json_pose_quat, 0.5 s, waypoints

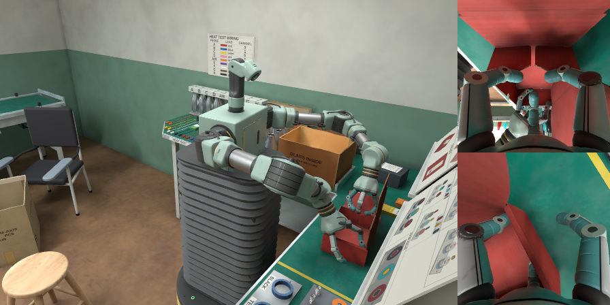R 560 -127 46, 60 -7 -80, -75 -42 -52, 84, tips 0 -48 146, 43 25 146, -45 25 147. L 548 92 69, -1 -44 -90, 88 42 -22, 38, tips 0 27 133, 23 -13 133, -23 -13 132. Base. Camera 650 -1070 801, -48 77 -41, 85 53 1
{"right": {"position": [0.560, -0.127, 0.046], "rotation": [0.142, -0.792, 0.521, -0.285], "gripper": 0.084, "thumb": [0.000, -0.048, 0.146], "index": [0.043, 0.025, 0.146], "middle": [-0.045, 0.025, 0.147]}, "left": {"position": [0.548, 0.092, 0.069], "rotation": [0.111, 0.501, 0.835, -0.197], "gripper": 0.038, "thumb": [0.000, 0.027, 0.133], "index": [0.023, -0.013, 0.133], "middle": [-0.023, -0.013, 0.132]}, "base": [0.000, 0.000, 0.000]}

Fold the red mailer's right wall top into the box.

{"right": {"position": [0.556, -0.130, 0.054], "rotation": [0.165, -0.811, 0.481, -0.289], "thumb": [0.000, -0.049, 0.146], "index": [0.044, 0.025, 0.147], "middle": [-0.043, 0.025, 0.146]}, "left": {"position": [0.546, 0.093, 0.058], "rotation": [0.108, 0.501, 0.835, -0.201], "gripper": 0.047, "thumb": [0.000, 0.032, 0.136], "index": [0.032, -0.013, 0.137], "middle": [-0.024, -0.013, 0.132]}}
